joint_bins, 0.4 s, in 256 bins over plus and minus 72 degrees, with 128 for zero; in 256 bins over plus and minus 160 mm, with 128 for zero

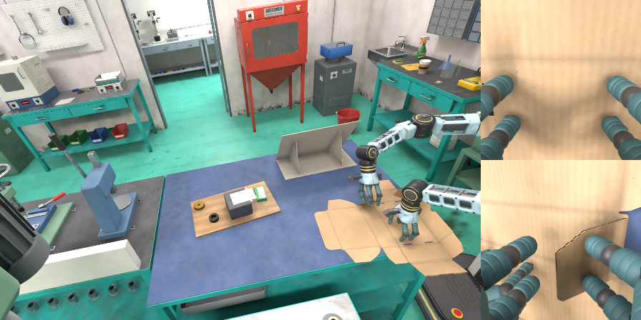R joints 88 21 -97 50 -58 71 -70, 610 -82 61, -2 50 -87, 3 -87 -50, 36, tips 18 -26 131, 19 26 131, -19 26 131, -19 -26 131. L joints 101 10 -120 71 -69 68 -34, 532 44 17, 0 0 -100, 4 -100 0, 71, tips 19 43 131, 19 -44 131, -19 -42 131, -19 43 131. Torso joints 673. Base. Camera 1070 717 936, 9 -81 -58, -99 -2 -13

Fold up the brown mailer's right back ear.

124 122 128 124 127 124 128 79 128 128 128 128 128 128 128 128 128 128 128 128 128 128 128 128 128 128 128 159 128 128 128 128 128 128 128 127 129 128 128 128 128 128 128 128
